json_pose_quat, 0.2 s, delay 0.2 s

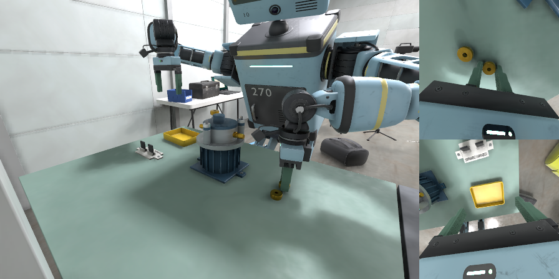R 428 -296 222, 0 0 -100, 0 -100 0, 110. L 452 202 15, 1 -1 -100, -93 -36 -1, 28. Base. Camera 915 335 311, -71 -61 -36, -65 76 -1
{"right": {"position": [0.428, -0.296, 0.222], "rotation": [0.000, -1.000, 0.000, -0.001], "gripper": 0.110}, "left": {"position": [0.452, 0.202, 0.015], "rotation": [0.001, 0.825, -0.565, 0.007], "gripper": 0.028}, "base": [0.000, 0.000, 0.000]}

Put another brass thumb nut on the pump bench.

{"right": {"position": [0.429, -0.296, 0.222]}, "left": {"rotation": [0.001, 0.825, -0.565, 0.006], "gripper": 0.043}}
